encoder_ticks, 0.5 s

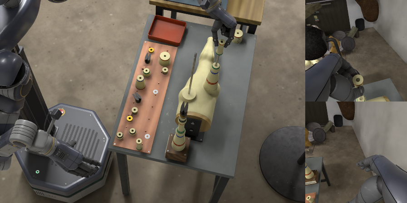R joints 100 42 -48 132 67 -100 41, 351 -337 443, 25 43 -87, 87 -50 0, 96, tips 15 -12 123, 21 106 124, 4 106 125, -13 107 122, -28 104 102. L joints 31 80 -52 56 68 -69 31, 708 184 485, 5 -50 -87, -99 -10 0, 8, tips 15 -29 124, 16 -59 125, 7 -45 63, -10 -43 56, -22 -42 50. Torso joints 679. Base. Camera 685 -826 1847, -11 46 -88, 97 25 1
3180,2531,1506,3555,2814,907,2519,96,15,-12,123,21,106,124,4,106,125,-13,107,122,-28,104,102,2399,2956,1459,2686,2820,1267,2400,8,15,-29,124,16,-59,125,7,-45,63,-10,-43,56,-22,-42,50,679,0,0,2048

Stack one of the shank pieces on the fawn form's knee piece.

3180,2532,1507,3555,2815,906,2520,96,15,-12,123,21,106,124,4,106,125,-13,107,122,-28,104,102,2413,2844,1431,2707,2778,1350,2370,0,16,-43,120,18,-46,121,7,-45,63,-10,-43,55,-22,-42,50,678,0,0,2048
